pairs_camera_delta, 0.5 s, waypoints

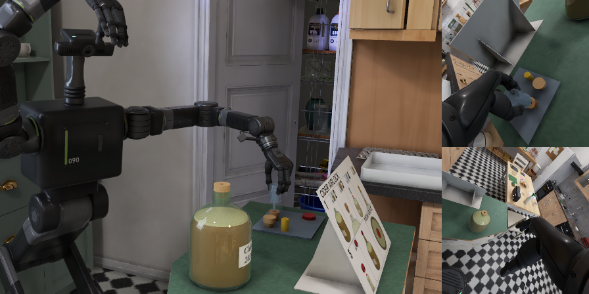R -279 -269 1336, -2 98 21, 68 17 -71, 96, tips 15 -12 123, 21 106 124, 4 106 125, -13 107 122, -28 104 102. L 185 140 1773, -3 98 22, -59 -19 78, 33, tips 15 -21 124, 24 -69 126, 6 -69 126, -9 -40 60, -21 -41 54. Base. Camera 627, 2 -98 -21

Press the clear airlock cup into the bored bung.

R: position x=+0 y=+0 z=+0 | L: position x=+0 y=-13 z=-4 grip=-15 thumb thumb_x=+1 thumb_y=-18 thumb_z=-4 index index_x=-1 index_y=+9 index_z=-2 middle middle_x=+0 middle_y=+8 middle_z=-3 ring ring_x=-1 ring_y=-1 ring_z=-3 little little_x=-1 little_y=-1 little_z=-3 | base forward=+0 left=+0 turn_left=+0.0
